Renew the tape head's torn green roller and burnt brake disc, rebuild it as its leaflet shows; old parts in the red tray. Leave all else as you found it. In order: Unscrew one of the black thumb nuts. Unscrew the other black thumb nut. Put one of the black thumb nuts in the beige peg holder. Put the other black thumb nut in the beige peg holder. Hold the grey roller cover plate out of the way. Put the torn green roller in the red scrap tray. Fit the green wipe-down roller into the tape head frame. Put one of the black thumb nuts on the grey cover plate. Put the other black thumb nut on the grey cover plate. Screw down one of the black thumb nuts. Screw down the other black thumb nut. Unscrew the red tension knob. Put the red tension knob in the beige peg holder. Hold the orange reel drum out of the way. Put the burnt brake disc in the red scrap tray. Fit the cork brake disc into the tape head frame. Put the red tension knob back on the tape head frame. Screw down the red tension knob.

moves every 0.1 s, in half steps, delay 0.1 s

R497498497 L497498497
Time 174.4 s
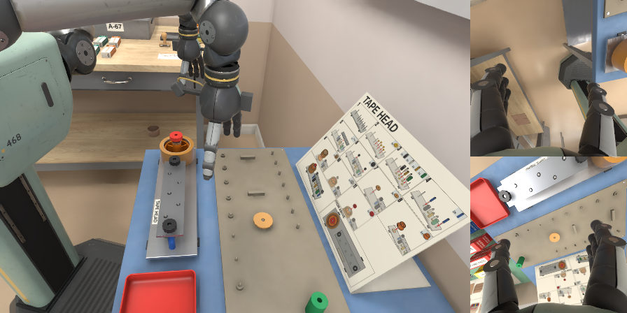C539 R501588365499600500520500598126t500425645i523574647m500574647r477574647e435518328 L469604478499600500480500402126t500576645i523426647m500426647r477426647e400509500

R497494497 L497492497
R496480499e502484504 L498480499e506482499
R496464499e503466503 L498464499e506464499
R497450497e501456506 L497450497e504454498
R497446497e498456512 L496444499e501454496
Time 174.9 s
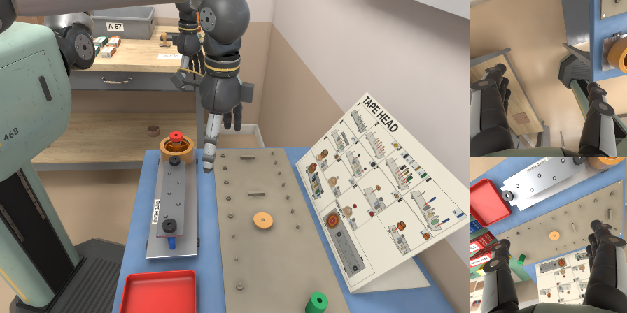C539 R501584365499600500520500598126t500425645i523574647m500574647r477574647e435514328 L470600478499600500480500402126t500576645i523426647m500426647r477426647e400505499

R496450499e500458510 L498448499e503456497
R496458499e503462505 L498456499e506458499
R497460497e503462503 L497460497e507460501
R500468497e505464497 L497468497e507462503
R497482497e505478497 L497482497e509476505
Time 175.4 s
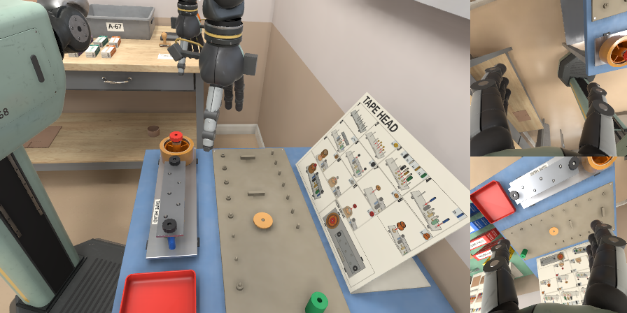C539 R501570365499600500520500598126t500425645i523574647m500574647r477574647e435502329 L469586478499600500480500402126t500576645i523426647m500426647r477426647e399493499

hold
hold
hold
hold
hold
B501497507
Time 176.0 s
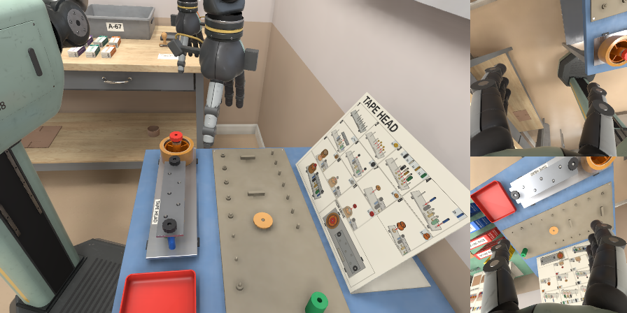C539 R501569365499600500520500598126t500425645i523574647m500574647r477574647e435499328 L469585478499600500480500402126t500576645i523426647m500426647r477426647e400490500

B503491521
R497500497 B506484538
B509477553
B510473562
B510472565
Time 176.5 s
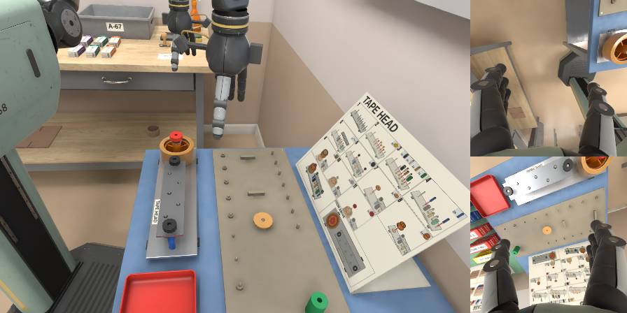C539 R504569373499600500510500600126t500425645i523574647m500574647r477574647e442499329 L460585482499600500490500400126t500576645i523426647m500426647r477426647e389490496

B510474563
B510477556
B507482543
B504489528
B502495512
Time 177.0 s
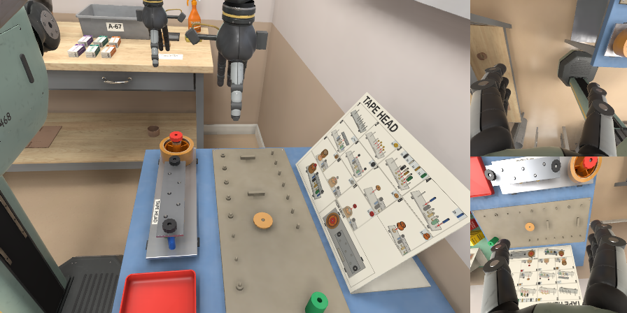C539 R506569388499600500489500599126t500425645i523574647m500574647r477574647e456499334 L442585487499600500510500401126t500576645i523426647m500426647r477426647e368490486

hold
hold
hold
hold
hold
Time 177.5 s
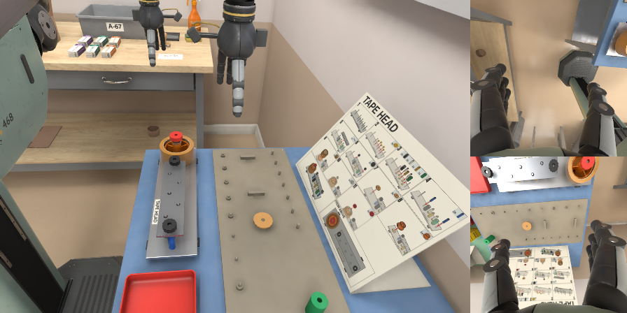C539 R507569391499600500486500599126t500425645i523574647m500574647r477574647e457499334 L439585487499600500514500401126t500576645i523426647m500426647r477426647e366490484

L497498497
L496500499498498499500
L494500501497498497500
L493502502495496496500
L493502502494494495500
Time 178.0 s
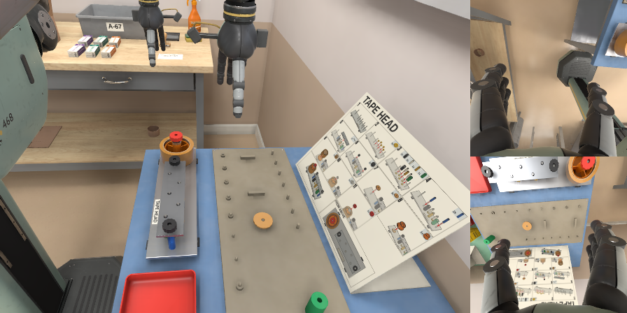C539 R507569391499600500486500599126t500425645i523574647m500574647r477574647e457499334 L439586487500600499515499401126t500576645i523426647m500426647r477426647e365491485

L492504501492494494500
L490508500492494494500e478530524
L490510500489494494500e477536528
L491514498488494493500e477540528
L493516497486492491500e476542527
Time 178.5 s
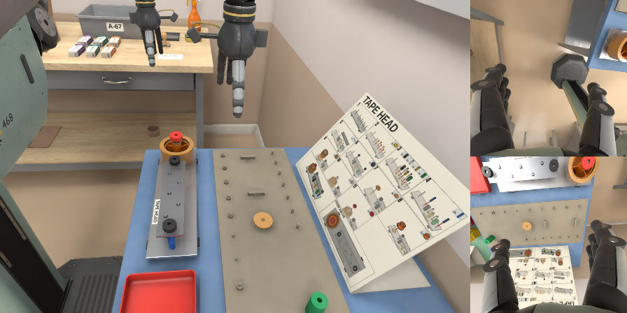C539 R507569391499600500486500599126t500425645i523574647m500574647r477574647e457499334 L437588488506599491520490403126t500576645i523426647m500426647r477426647e359498490

L494518492484492492500e476550529
L496520486484494492500e479556532
L500524482484496492500e481562533
L505526475481498492500e486564533
L510526469479500491500e493570533
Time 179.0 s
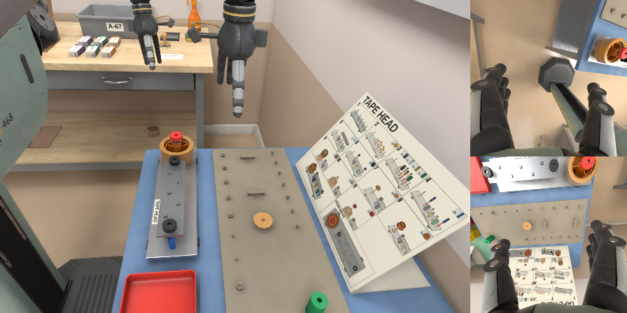C539 R507569391499600500486500599126t500425645i523574647m500574647r477574647e457499334 L437594485514596476524473407126t500576645i523426647m500426647r477426647e351512498

L513526465481502492500e498572534
L515526456481504492500e509578533
L520524450479506494500e518576532
L525520443479510494500e526574531
L528518437482512493500e534572528
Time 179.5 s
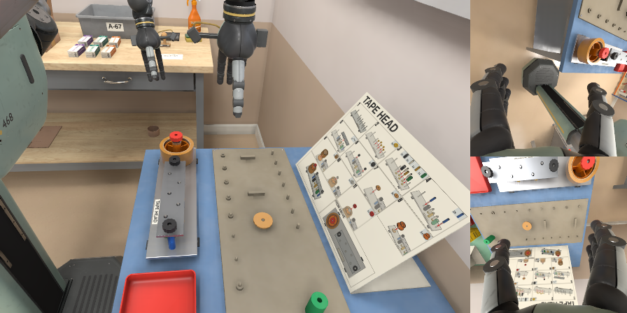C539 R507569391499600500486500599126t500425645i523574647m500574647r477574647e457499334 L441601475520588458519454413126t500576645i523426647m500426647r477426647e351531506

L529514433484514495500e544568525
L528510430487516494500e549560522
L531506427489520494500e560550521
L529502426491522495500e573544515
L527498426493522497500
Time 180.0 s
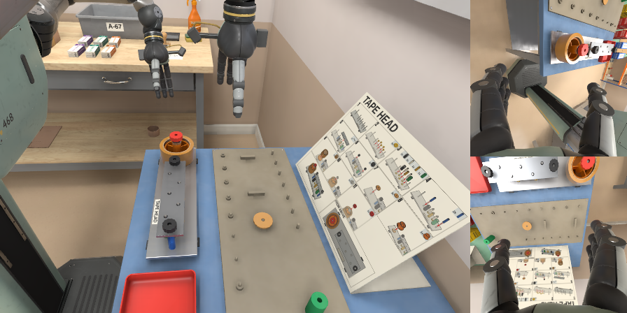C539 R507569391499600500486500599126t500425645i523574647m500574647r477574647e457499334 L450605457517580443504441419126t500576645i523426647m500426647r477426647e363548513

L524496426498524496500
Re499502507 L518494430501524496500e580512503
L516492433505524497500e581498499
L512490438508526496500e583486490
L509492445511526496500e578478489
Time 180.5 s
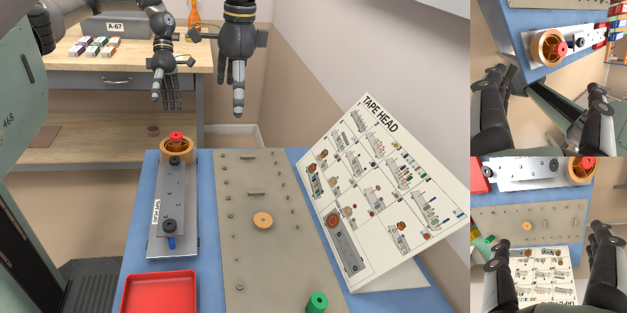C539 R507569391499600500486500599126t500425645i523574647m500574647r477574647e457499334 L456604438506579439484441421126t500576645i523426647m500426647r477426647e384553514

L508492455514522496500e571470486
L505492463518520497500e569460482
L503492471520520498500e565456481
L504492480521518496500e556448476
L503492487522516495500e547444474
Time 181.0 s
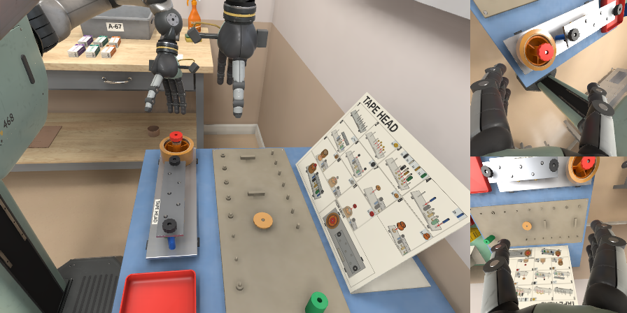C539 R507569391499600500486500599126t500425645i523574647m500574647r477574647e457499334 L458603428496587451466453419126t500576645i523426647m500426647r477426647e403544510

L502492494524514496500e541444474
L503492500524512496500e536442472
L503490505524508496500e528442472
L502490510524506496500e521444471
L503490513522506495500e516448471
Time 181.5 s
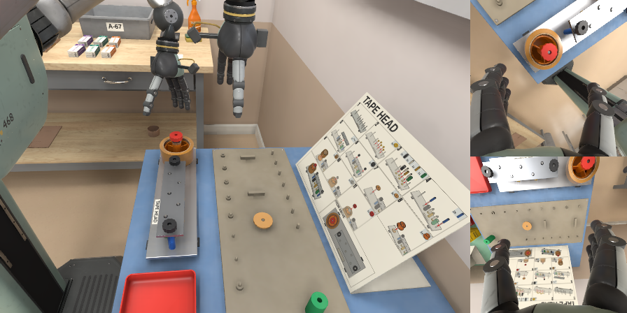C539 R507569391499600500486500599126t500425645i523574647m500574647r477574647e457499334 L459601428495596471454472415126t500576645i523426647m500426647r477426647e413529503

L503488515521506496500e513450472
L505486517519504495500e509454474
L505488517518502497500e506460477
L503488515515500497500e505464478
L501488514514500496500e502470481
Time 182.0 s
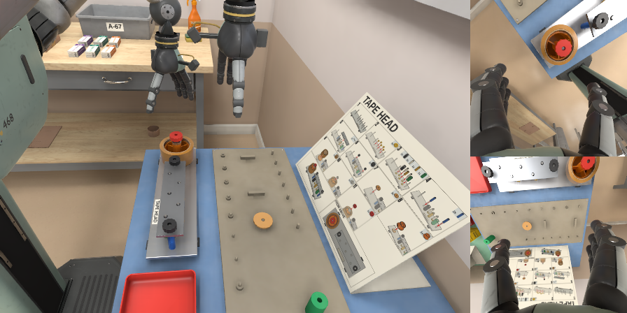C539 R507569391499600500486500599126t500425645i523574647m500574647r477574647e457499334 L461599433498599488450489414126t500576645i523426647m500426647r477426647e415516496

L501490511513502497500e503474484
L499492507508500499500e501480486
L499494504506500499500
L499496502504500498500
hold
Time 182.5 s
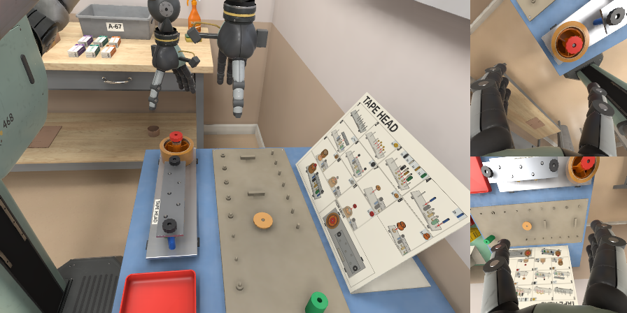C539 R507569391499600500486500599126t500425645i523574647m500574647r477574647e457499334 L462597437499600499450499413126t500576645i523426647m500426647r477426647e415509492

hold
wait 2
L498496496
L497496495
hold
hold
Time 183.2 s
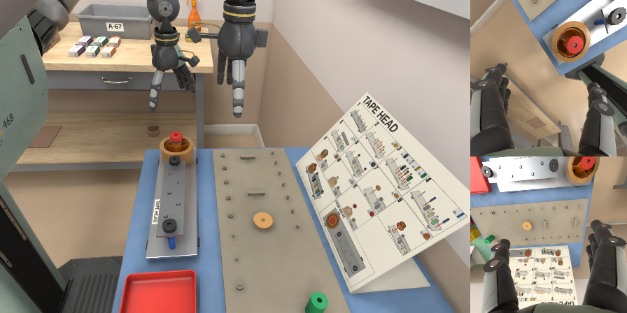C539 R507569391499600500486500599126t500425645i523574647m500574647r477574647e457499334 L462596437500600500450500413126t500576645i523426647m500426647r477426647e415509492

hold
R488512483500508500500t500503500i500497500m500497500r500497500 L500502484500504500500t500496500i500504500m500504500r500504500
R479524465500516500500t500507500i500493500m500493500r500493500e511494445 L502508468500508500500t500493500i500507500m500507500r500507500
R472536446501524498500t500510500i500490500m500490500r500490500e508486421 L505512455500510500500t500490500i500510500m500510500r500510500
R465544435501530498500t500511500i500490500m500490500r500490500e501484416 L506512451500510500500t500489500i500510500m500510500r500510500
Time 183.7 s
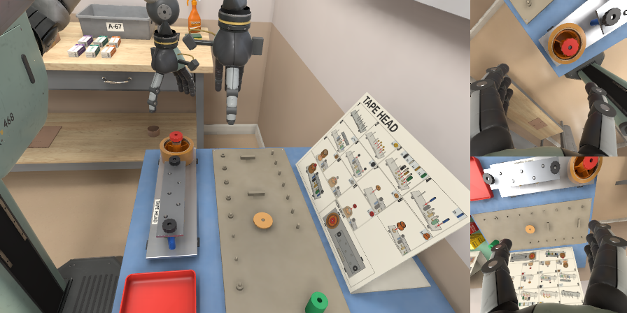C539 R505572388499600499492501600125t500428645i523570647m500570647r477570647e459498328 L462597434500600500447500415124t500572645i523430647m500430647r477430647e418508490

R459552433500532500500t500509499i500490499m500490499r500490499e501490416 L507514444500512500500t500490500i500510500m500510500r500510500
R459554433502534501500t500507500i500489500m500489500r500489500e507502418 L508516439500516500500t500492500i500511500m500511500r500511500
R459554433502534501500t500506500i500489500m500489500r500489500 L508520437500516500500t500494500i500511500m500511500r500511500
R460556429500536500500t500506500i500489500m500489500r500489500 L510520434498516499500t500495500i500511500m500511500r500511500
R460554429500534500500t500507500i500489500m500489500r500489500 L510518434498516499500t500494500i500511500m500511500r500511500
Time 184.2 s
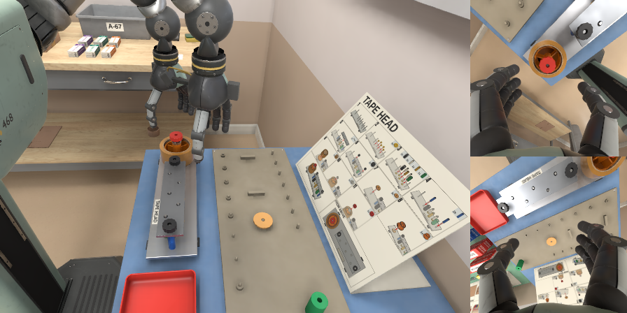C539 R494587369500600500525500597094t500441646i523552647m500552647r477552647e460497304 L465603418499600500436500423093t500559646i523448647m500448647r477448647e429507480

R457554429500534500500t500508499i500489500m500489500r500489500 L507518434500516500500t500493499i500511500m500511500r500511500
R457554432500536500500t500509499i500488500m500488500r500488500 L507518434500516500500t500491499i500511500m500511500r500511500e544500443
R459552433500534500500t500509500i500488500m500488500r500488500 L509518438498516499500t500491500i500512500m500512500r500512500e537502445
R461552434500532500500t500510500i500488500m500488500r500488500e496530435 L509518445498514499500t500490500i500512500m500512500r500512500
R462548438500532500500t500510500i500494500m500494500r500494500e494528441 L505514453498512499500t500490500i500511500m500511500r500511500
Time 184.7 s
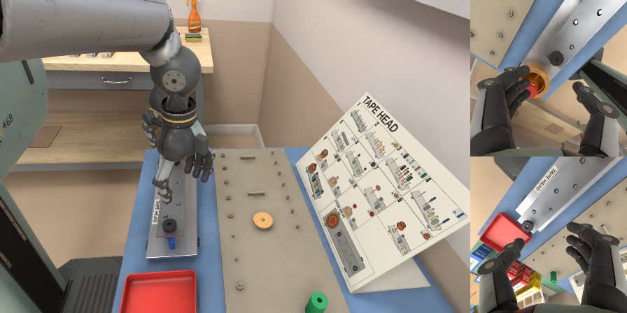C539 R483602350500600500555500584067t500451645i523536647m500536647r477536647e462506284 L469608401500600500425500434067t500549645i523464647m500464647r477464647e441507465

R468540451500526500500t500510500i500495500m500495500r500495500e495526455 L504510460498510499500t500490500i500505500m500505500r500505500
R475530464500520500500t500510500i500496500m500496500r500496500e497520466 L502508468500508500500t500490500i500504500m500504500r500504500
R487516481t500511500 L501504483t500489500
R494504495t500503499 Lt500499500
Rt500513497i500492498m500492498r500492498 Lt500492498i500505499m500505499r500505499
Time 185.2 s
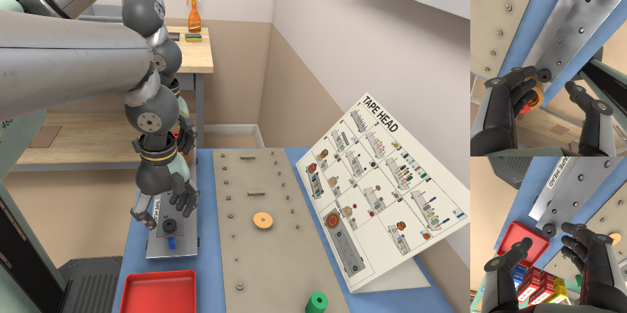C539 R477611339500600500569500572046t500465645i523528647m500528647r477528647e460512272 L470610392500600501421500439045t500535645i523472647m500472647r477472647e447508456

Rt500502500i500499500m500499500r500499500 Lt500498500i500500499m500500499r500500499
R499496502500500500500t500502500 Lt500495500i500499500m500499500r500499500
Rt500500501 Lt500495500i500501500m500501500r500501500
R497498500i500502500m500502500r500502500 Lt500487497i500506499m500506499r500506499
L497500503t500498500i500499500m500499500r500499500
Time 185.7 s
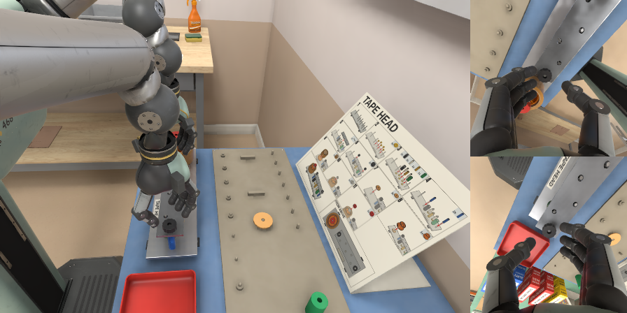C539 R477611340500600500569500572039t500470645i523526647m500526647r477526647e460512272 L470610392500600500421500439038t500530645i523474646m500474646r477474646e447508456

Rt500501500
L497498503i500496501m500496501r500496501
hold
hold
R500512500500518500500 L483508502500512500500
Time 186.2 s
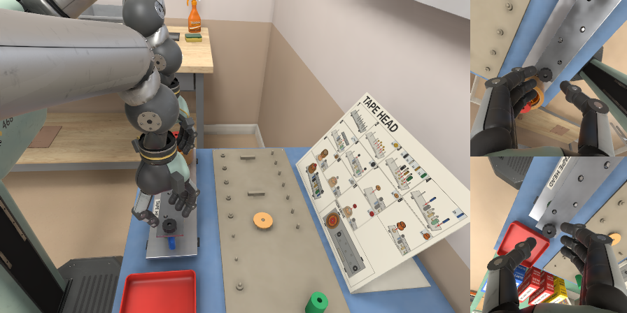C539 R477611340500600500569500572040t500470645i523527647m500527647r477527647e460512272 L470610393500600500421500439038t500528645i523473647m500473647r477473647e446508456

R500526500500536500500 L467520502500526500500
R500532500500544500500 L458526504498534499500
R502532501500544500500 L453528503498538499500
R499528502500540500500 L453530503500538500500
R497522500500532500500e509512508 L459532503500536500500
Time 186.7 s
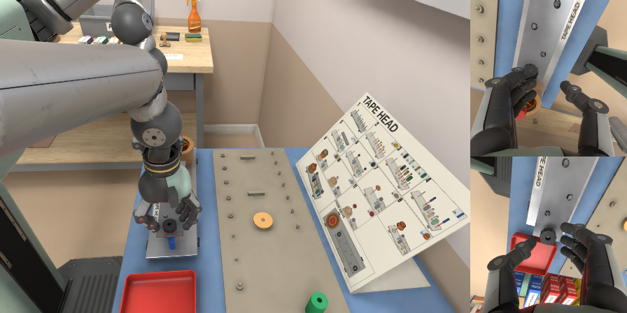C539 R478618340500600500589500545040t500470645i523527647m500527647r477527647e463516273 L461616393501600500407501462039t500529645i523472647m500472646r477472647e447509458

R497512500500518500500 L466540503500530503500
L476550501499524507500i500508500m500507500
L482550500501514511500i500513500m500510501
Li500516500m500512502
L503500500500500500500t500504500i500515501m500510503r500497500
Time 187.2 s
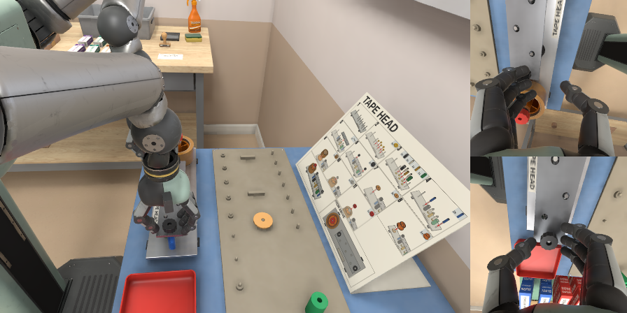C539 R477620340500600500594500535040t500470645i523527647m500527647r477527647e465518274 L459617394509600499402508481046t500529645i523461646m500465645r477472647e446509458

R501500498 Li500516501m500510503
Lt500503500i500505500
L496500499i500497500m500499500
Li500494500m500496500
L499492502500500503500t500499500i500496500m500496499r500501500
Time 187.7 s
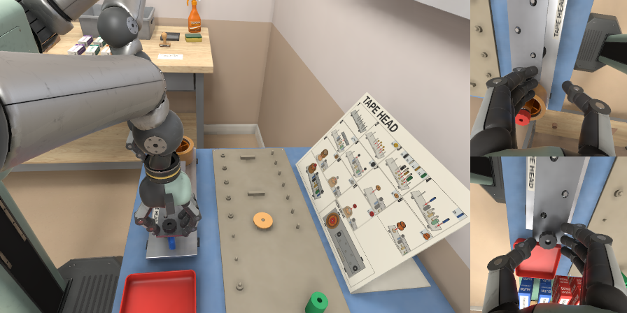C539 R478621340500600500594500535040t500470645i523527647m500527647r477527647e464518273 L459618393509600499402509481040t500532645i523473647m500474647r477470647e446509458

L503478503500502503500
L512470502500506503500
L527476501501512506500m500499500
L539490503502516507500
L542502503502518510500e505492481
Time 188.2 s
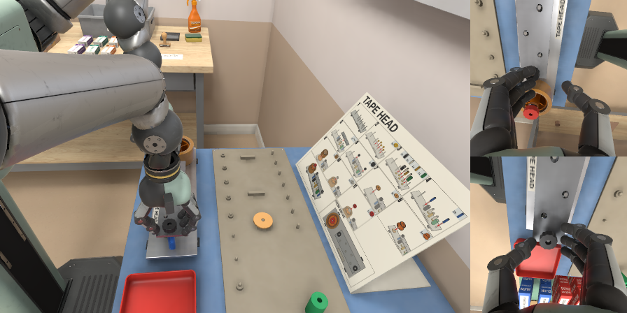C539 R478620340500600500594500535040t500470645i523527647m500527647r477527647e464518273 L464613394505600499401505487042t500531645i523471647m500471646r477470647e444507459

L536512501501518508500e490456448
L521522499501516506500e474428417
L507526501502512504500e476438416
L500526503e491472444
L500520503500502500500e503498477
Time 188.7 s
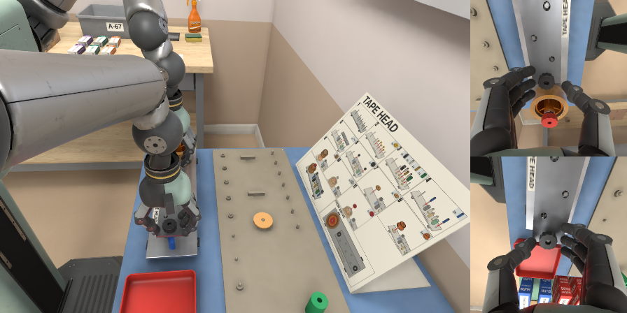C539 R478621339500600500594500535040t500470645i523527647m500527647r477527647e465518273 L470618394498600501400498501042t500531645i523471647m500471647r477470647e441496444

L500512503e505504494
Le503504500
L496498502
hold
L497498500
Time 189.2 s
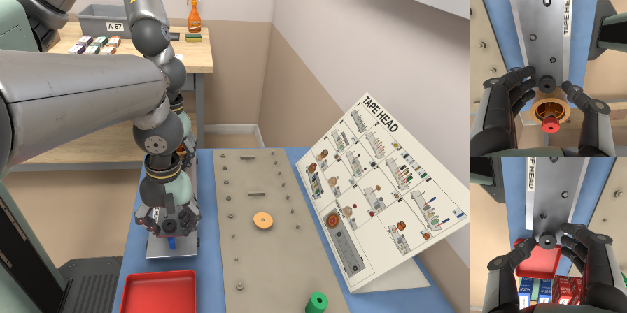C539 R478621340499600500594500535040t500470645i523527647m500527647r477527647e464518273 L471620395498600500400498501042t500531645i523471647m500471647r477471647e441495441

Ri500499500m500499500r500499500 Lt500499500i500501500m500501500r500502500
R497498503t500504500i500496500m500496500r500496500 L500498500t500496500i500505500m500504500r500505500
Rt500508500i500495500m500495500r500495500 L500496500498498499500t500492500i500508500m500508500r500508500
R496496502500498500500t500505500i500495500m500495500r500495500 Lt500490500i500510500m500510500r500506500
R494498501500496500500t500505500i500495500m500495500r500495500 L496498502498496499500t500495500i500505500m500505500r500506500
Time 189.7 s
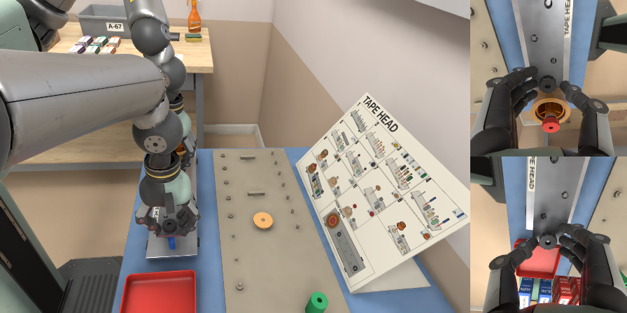C539 R478620340499600500594500535032t500474645i523524646m500524646r477524646e465518274 L471620394499600500400499500033t500527645i523476647m500476647r477476647e441495441

R497498500500494500500t500505500i500495500m500495500r500495500 L496498502500494500500t500495500i500505500m500501500r500505500
R497498500500490500500t500505498i500498499m500498499r500498499 L497498500500490500500t500496498i500502499m500503499r500503499
R497498500498456499500t500516494i500493497m500492497r500493497 L497498500500456500500t500488496i500506498m500508498r500506498
R497498500498412499500t500525488i500489496m500486495r500489496e499490507 L499498502502412501500t500483493i500507497m500511497r500507497
R499498502500388500500t500524489i500489496m500485495r500489496 L497498503502388501500i500507497m500512496r500507497e513518516
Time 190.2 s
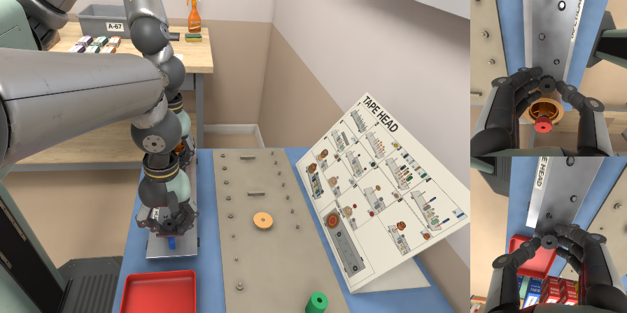C539 R477620340500600500582500558024t500480644i523517645m500522646r477517645e464517274 L471619394499600500403499475025t500520644i523483645m500477647r477483646e441496443

R500498503500382500500i500492498m500482495r500492498 L500498503502382501500t500486494
R501496506500382500500t500518492e498488509 L500498503502380501500t500486495i500503500m500514496r500503500
R499496507500380500500t500515494i500500501m500482495r500500501 L501498506502380501500t500487495
R498498506500380500500t500512496i500502502m500485497r500502502e497486510 L498498506502380501500t500488496e509518518
R497498507498382499500t500509497i500504502m500487497r500504502 L497496507502380501500t500489497i500499501m500513497r500499501
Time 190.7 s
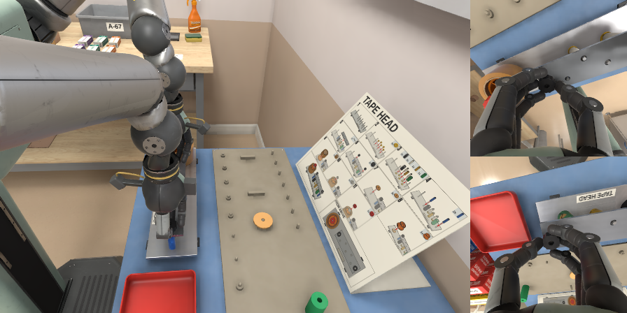C539 R478620339500600500485500599023t500483643i523508643m500524647r477508643e463514274 L471619394499600500478500402024t500519644i523489644m500477647r477489644e445501448

R495496506498382499500t500507498i500505502m500488498r500505502 L497498507502382501500t500491497i500498501m500510498r500498501
R495498503497380500500t500505498i500505501m500490497r500505501e497486510 L495498506502382501500t500493497i500497501m500508498r500497501e510520516
R493498502497380500500t500504499i500505501m500492498r500505501 L495498506502382501500t500495498i500496501m500507498r500496501e508518512
R493498502500382500500t500503499i500504501m500493498r500504501e506508499 L493498505502382501500t500496498i500496501m500506498r500496501e508522512
R494498501500382500500m500491498 L495498503502380501500e510522513
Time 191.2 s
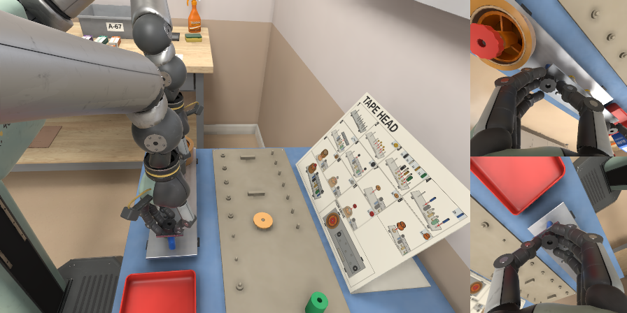C539 R478620340500600500405500531025t500480645i523514645m500522647r477514645e462510277 L471619394499600500577500437025t500521645i523486645m500479647r477486645e447506452

R496500499500382500500t500508497i500500501r500500501 L496498502500380503500t500492497i500499500r500499500
R496500499498382499500t500509497i500499500m500491498r500499500 L495498503500382503500t500488496i500502499m500507498r500502499
R496498499497380500500e506504502 L495498503502382501500t500486496i500503499m500508498r500503499e508520509
R497498497497380500500 L496498502503382503500t500486495i500503499m500509497r500503499
R497500497498382499500t500507498 L494498501502380504500m500510497e508520506
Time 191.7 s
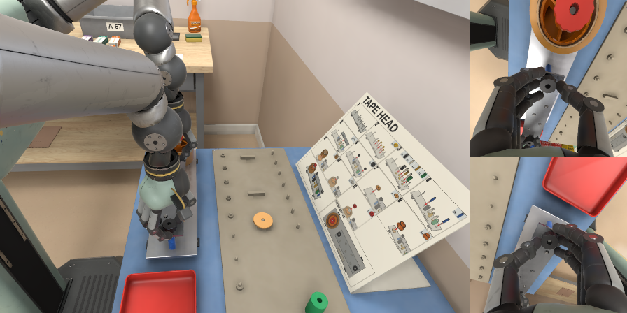C539 R478620340500600500422500437025t500480645i523515646m500522647r477515646e462511276 L471619395499600499595501531024t500521644i523486645m500478647r477486645e449512456

R497498497500384500500 L493498499500382503500t500490497i500501500m500510497
R497498497500382500500m500492498 L493498499502382501500t500491497i500500501r500499500
R498500496500382500500t500507498i500501500r500501500e507514495 L496498499502382501500t500493498i500499501m500509498e508518506
R500500497498380499500t500506498 L496498499502380501500t500494498i500498501m500508498r500498501
R500500497498382499500 L497498497502380501500t500495499e506518508
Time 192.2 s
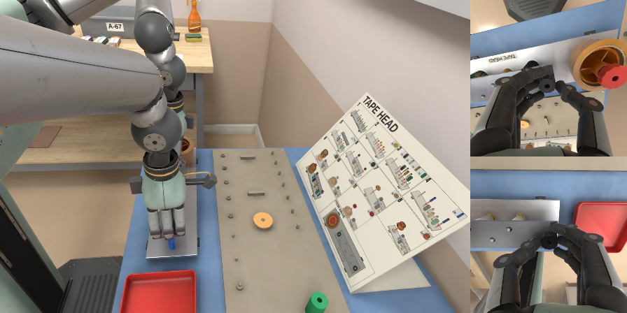C539 R477620340499600500532500405025t500479645i523515645m500521647r477515645e462511276 L471619395499600500503500600024t500519644i523487645m500477648r477486645e451517459

R500498497500380500500t500507498m500493498 L498498499500380503500t500496499i500498500m500508498r500498501
R498498499500382500500t500508498i500499500r500499500 L498498499500382503500t500496499m500507498e506518505
R500500500500384500500t500509497m500492497 L498498499502384501500t500497499i500498500r500498500
R500500500500422500500 L499498502500422500500
R500498500500468500500 L499498502500468500500
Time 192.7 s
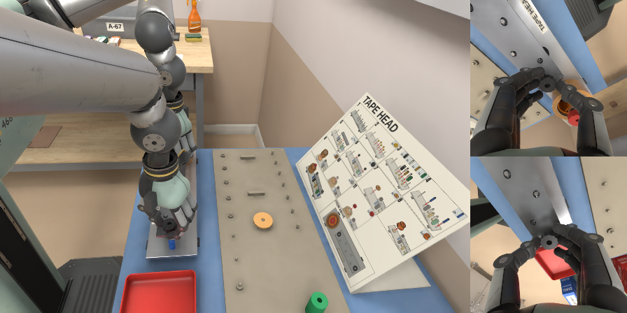C539 R477620340500600500597500476025t500479645i523515645m500521647r477515645e462509277 L471619394499600500418499557025t500520645i523485645m500478647r477484646e453522460

Lt500495498m500507498
Lt500493498i500501500m500508498r500501500
Rt500507498m500493498 Lt500494498m500507498
R500500500501504498500t500503499m500497499 L499498502500502500500t500498499m500503499
R500500500501508498500t500499500m500501500 L499498502500508500500t500501500i500499500m500499500r500499500
R500498500500544500500i500501500r500501500 L499498502498542499500e497490495
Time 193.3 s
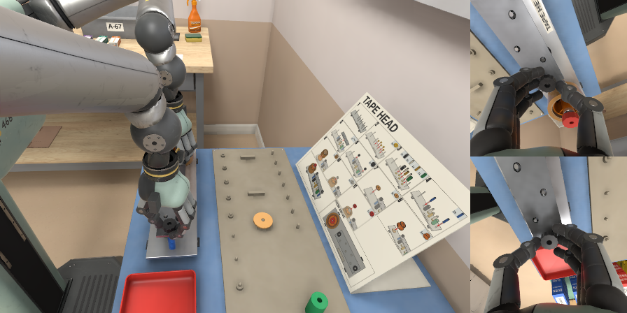C539 R477620340500600500599500490025t500479645i523515645m500522647r477515645e461509277 L471619394499600500411499545025t500520645i523485646m500477647r477484645e453523461

R500498500500590500500t500499500i500502500m500501500r500502500e505508504 L499498502500584497500t500501500i500498500m500499500r500498500
R499500502500614500500m500501500 L497500500500608497500t500501500i500498500m500499500r500498500
R499498502500620500500t500499500i500503500m500503500r500503500 L498500499498616499500t500503500i500496500m500498500r500496500
R499498502500622500500t500497500i500504500m500504500r500504500e507512498 L497500500498616499500t500505500i500495500m500496500r500495500e496484492
R499500502500620500500t500496499m500502500 L497498500498614499500t500504500i500495500m500497500
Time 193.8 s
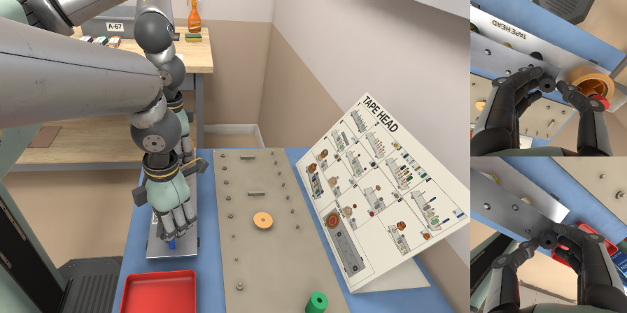C539 R477620340500600500563500423030t500476645i523517645m500523647r477517645e462512276 L471619395499600500466500594029t500523645i523482646m500475648r477482646e452520460

R499498502500618500500 L497498500500614497500i500496501m500500499r500496501
R497498500500618500500t500499500i500504501r500504501e505512497 L498498499500616497500i500497501e494482488
R497498500501618498500i500504501m500499500r500504501 L497498500498614499500r500498501
R497498500498620499500i500504501r500504501 L497498500498616499500i500498500m500501500e493480489
R497500500500620500500 L497500500498616499500r500499500
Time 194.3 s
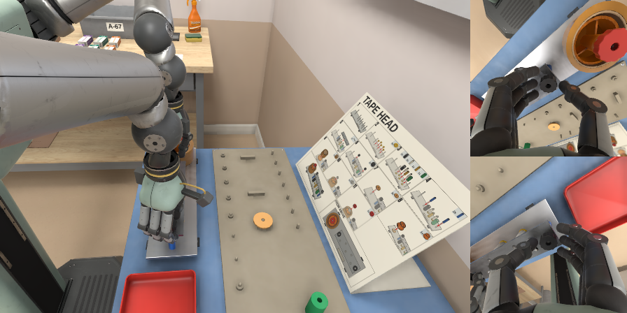C539 R478620340500600500459500409035t500473645i523522646m500526647r477522646e463515274 L471619394499600500566501575034t500526645i523477646m500474647r477477646e450515458

R497500500500618500500r500502500e505512497 L499498502500614497500i500499500r500499500
R497498500500620500500i500501500 L499498502500614497500
R499498502500620500500e506510499 L497498500498616499500e493480487
R497500500500620500500 L497500500498616499500
R497498500500620500500 L497498500498616499500
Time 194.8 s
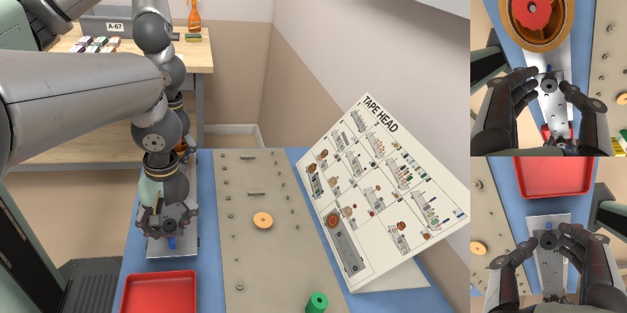C539 R478620340500600500400500498034t500473645i523524647m500525647r477525646e465518273 L471619394499600500597501477034t500526645i523475646m500475647r477476647e448509455

R497498500501618498500e503510497 L497498500498614499500e491480485
R497498500500620500500 L497498500498616499500
R499498502500620500500 L497500500497616497500
R499498502500622500500e504510498 L497500500497616497500e493482484
R497500500500618500500 L499500502500614497500
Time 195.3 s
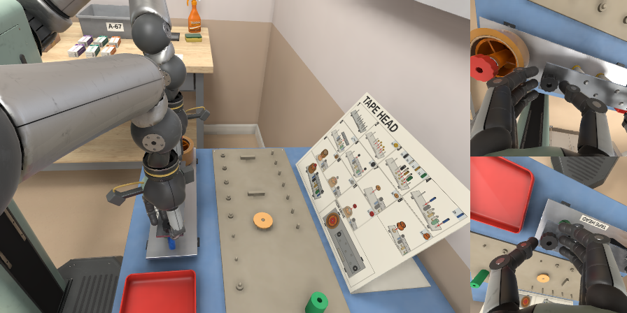C539 R478620340500600500455500589034t500473645i523524647m500525647r477525646e466522272 L471619394499600500525500403034t500526645i523475646m500475647r477475647e446504451

R496498502501618498500e500500500 L497498500500614497500
R497498500501620498500e496486505 L497498500498614499500
R499498502500620500500 L497498500498614499500
R499498502500620500500e503506500 L497498500498616499500
R497500500500616500500 L499500502498612499500
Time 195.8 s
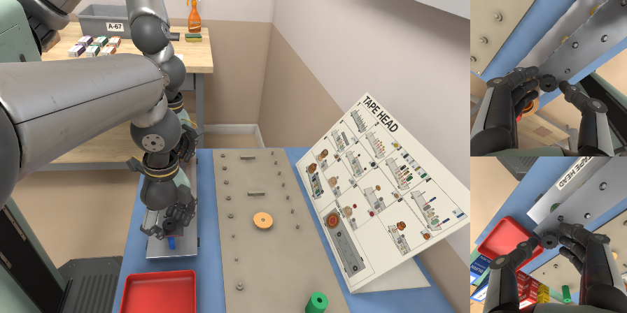C539 R478620340500600500560500580034t500473645i523524647m500525647r477525646e466521272 L471619394499600500427499431034t500526645i523475646m500475647r477475647e443498446

R497498500501578498500 L499498502498576499500
R497498500501530498500 Le498492490
R497498500500506500500 L497498500500506500500
hold
hold
